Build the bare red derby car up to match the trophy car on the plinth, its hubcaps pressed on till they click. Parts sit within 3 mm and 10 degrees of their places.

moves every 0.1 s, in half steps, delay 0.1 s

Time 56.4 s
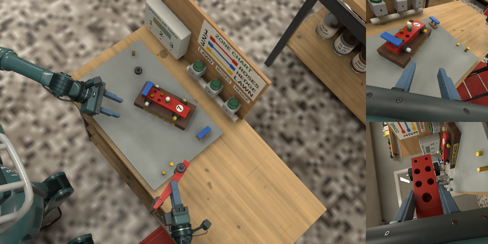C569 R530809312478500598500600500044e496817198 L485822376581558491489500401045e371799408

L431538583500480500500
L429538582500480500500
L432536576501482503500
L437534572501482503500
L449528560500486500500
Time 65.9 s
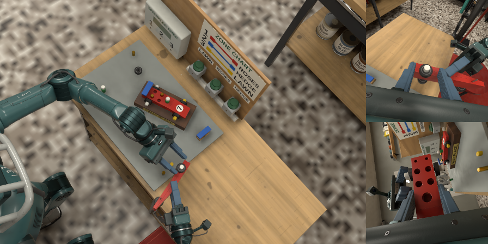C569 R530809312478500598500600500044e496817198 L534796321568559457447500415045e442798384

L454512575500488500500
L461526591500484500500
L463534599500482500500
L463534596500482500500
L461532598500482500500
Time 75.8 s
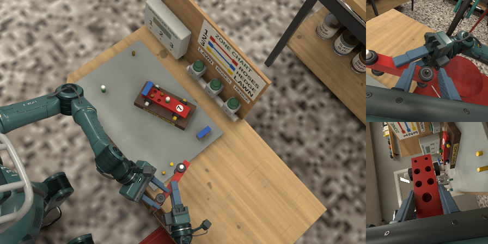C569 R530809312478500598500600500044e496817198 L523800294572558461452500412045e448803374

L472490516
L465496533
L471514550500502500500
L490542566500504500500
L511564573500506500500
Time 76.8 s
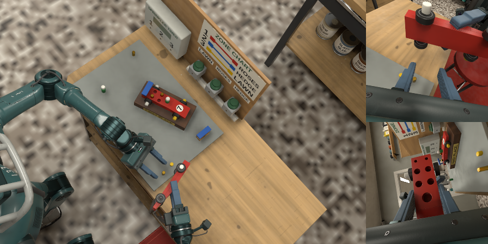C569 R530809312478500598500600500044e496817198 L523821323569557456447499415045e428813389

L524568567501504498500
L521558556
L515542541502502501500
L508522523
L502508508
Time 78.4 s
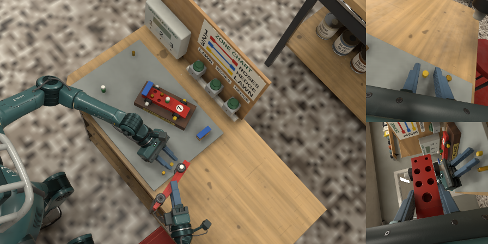C569 R530809312478500598500600500044e496818198 L535844332568558455445500417028e428818386

L500510500
hold
hold
L500500500500500500472
L500498500
L503496499
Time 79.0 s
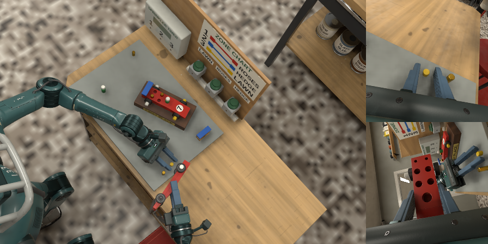C569 R530809312478500598500600500044e496818198 L535846332568557454445500417028e428819385

hold
hold
hold
L500496500
L498480499
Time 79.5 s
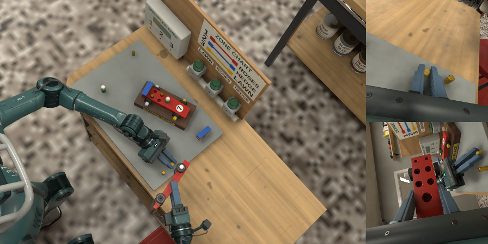C569 R530809312478500598500600500044e496818198 L536845331568557454445500417012e428819385

L495460497
L485442486
L471432474500498500500
L461428463500496500500
L455424458500496500500
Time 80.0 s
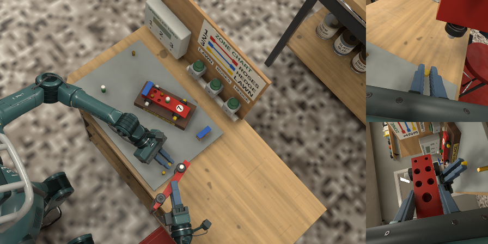C569 R530809312478500598500600500044e496818198 L531832328569557455446500416012e428816388

L453426457499496502500
L453426457499496502500
L459424455500496500500
L465426452
L475428448499498502500
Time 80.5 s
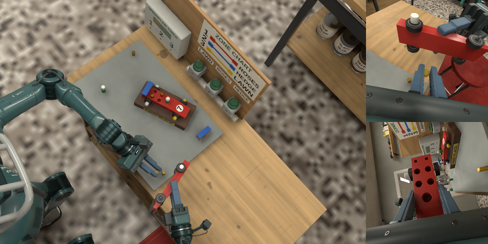C569 R530809312478500598500600500044e496818198 L519812316571557458449500414012e430811389

L483430446499496502500
L498434443500496500500
L511440442
L522452443500498500500
L527466449
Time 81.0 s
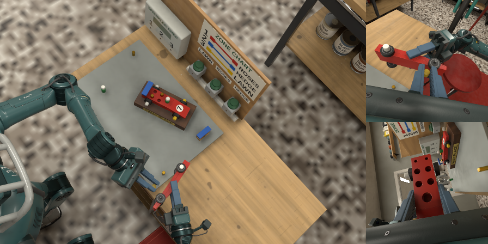C569 R530809312478500598500600500044e496818198 L518795301571557460451499413012e443802381

L526490464500498500500
L522508478
L514510492
hold
L500502500
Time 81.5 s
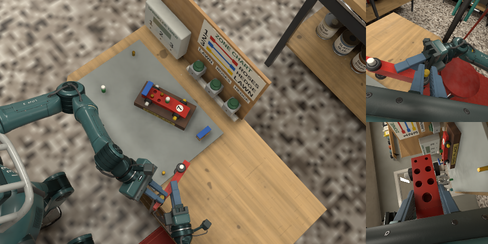C569 R530809312478500598500600500044e496818198 L523794294572558461452499412012e450798373

hold
L500500500
hold
L499504502
L496512502
L496518502
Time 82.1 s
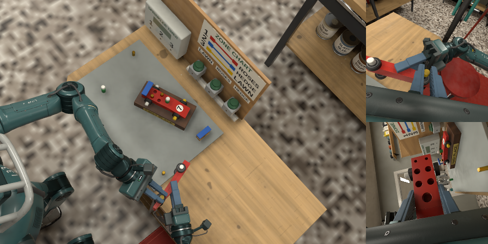C569 R530809312478500598500600500044e496818198 L523794294572558461452499412012e450799373

L499518502
L500512500
hold
hold
L500508500
L500516500
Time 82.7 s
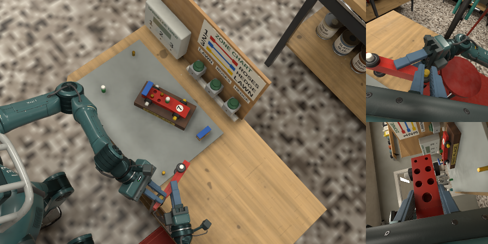C569 R530809312478500598500600500044e496818198 L522797295572557461452499412012e449801374

L500520500
L500522500
L500526500
L502530501
hold
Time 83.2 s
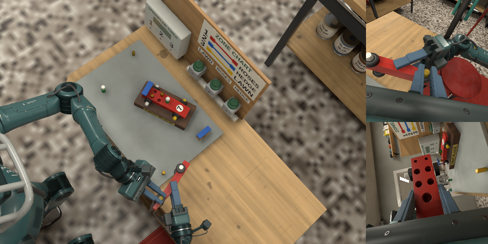C569 R530810312478500598502600500044e495818198 L522799294573556460452499412012e448803374

L502522501
L502512501
L502500501
L502492501
L502490501
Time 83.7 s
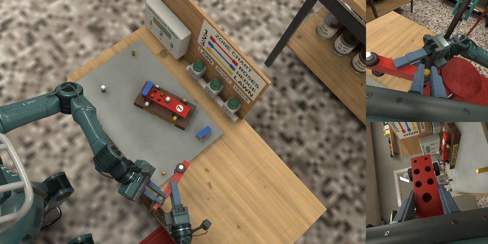C569 R530809312478500598502600501044e495818198 L522798294572556460452499412012e448802374

L502492501
R501504498499500502500
hold
hold
R498504499
L499498502498500499515
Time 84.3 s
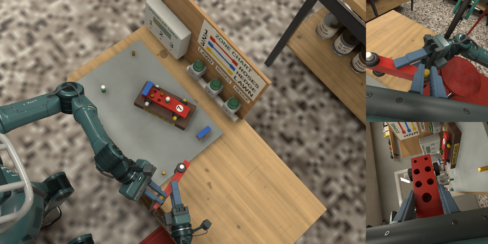C569 R530808312478500598500600500044e496817198 L523797294571558461452499412012e449801374

hold
L500498500
hold
L497498501
L486488508
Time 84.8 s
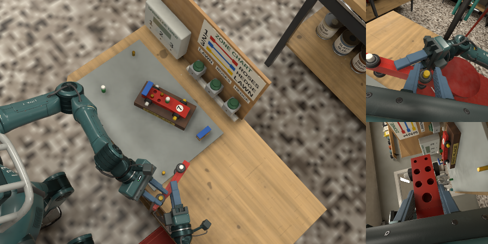C569 R530809311478500598500600500044e496818198 L522797295572557460452499412027e449801374

L475476520502498501500
L464478542502494501500
L461488563500490500500
L462504582500488500500
R499500502 L463514592501484503500
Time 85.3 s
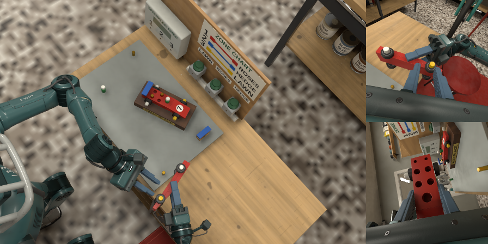C569 R530809311478500598500600500044e496818198 L515793303573557463456499410027e444800381

R495502509501496494500 L464518594501482503500
R488504516503492488500 L464520594501482503500
R480508526504486481500 L464520597501484503500e424504555
R475510532504482477500 L464518597502484501500
R473512535506480474500 L464518597502482501500
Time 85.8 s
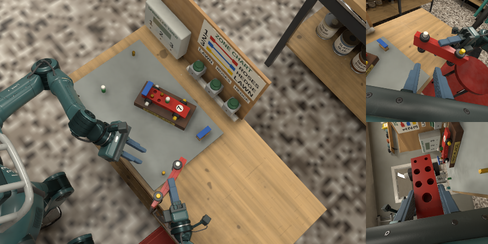C569 R527810315472500596508600502044e497819202 L506797328577559475470499405027e426803396

R472512537507480472500 L464518597501482503500
R472514537507480472500 L463518596501482503500
R472514537505480471500 L461518598502482501500
R473514538505480471500 L463518596502482501500
R473514538505480471500 L464516594501482503500
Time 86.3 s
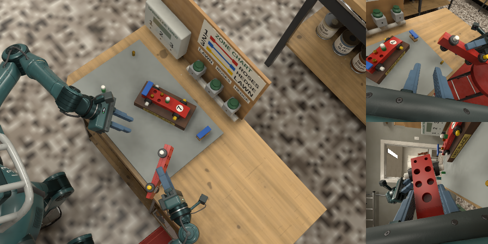C569 R520813324455504589533594512044e500822214 L496802354579560488486499401027e402803407

R472514537505478471500 L463518596501482503500
R472514537505480471500 L463518596502484501500e406464510
R472514537507480472500 L466516591502484501500
R474514536507480472500 L470512580502486501500
R474514536505478471500 L477510559501490503500
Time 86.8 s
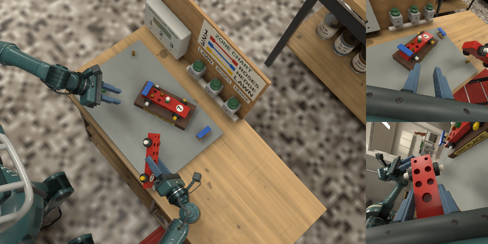C569 R512817334441513580553581526044e503822227 L486806380579561501502500400027e377796410

R474514536505478471500 L484508539501492503500
R474516536507480472500 L492504521
R474516536507480472500
R473516538505480471500
R476514537505480471500 L500500500
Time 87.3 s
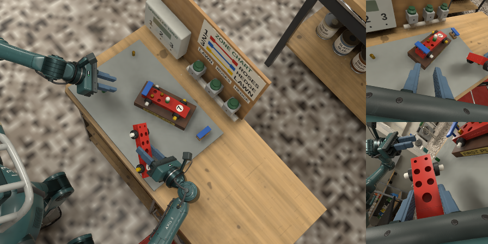C569 R505821344431526568566563542044e505819241 L483808389578562506508500400027e370792410

R475516534505480471500
R474516536505480471500
R476516537507480472500
R476516537507480472500
R476516537506480469500
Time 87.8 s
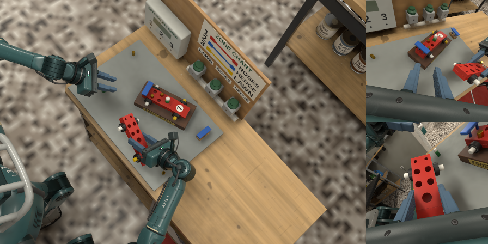C569 R498826353429542556570541559044e505813254 L483808389578562506508500400027e370792410

R476516537506478469500
R479516536505478471500
R479516536505480471500
R479516536507480472500
R479516536507480472500
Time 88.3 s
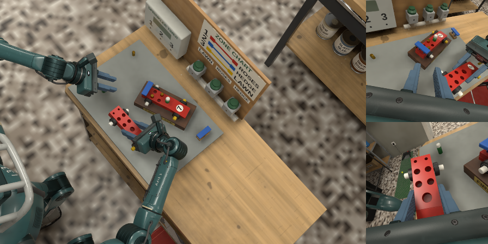C569 R492830363432558545565518574044e503807268 L483808389578562506508500400027e370792410

R480522535506482474500
R483530529505484475500
R489542519502490485500
R495546509501496494500
R499538502501500498500
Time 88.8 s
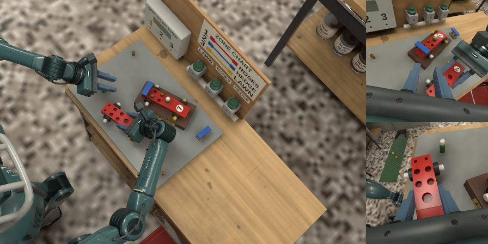C569 R487838371439570538554501584044e498803278 L483808389578562506508500400027e370792410

R498526499
R500514500
hold
hold
hold
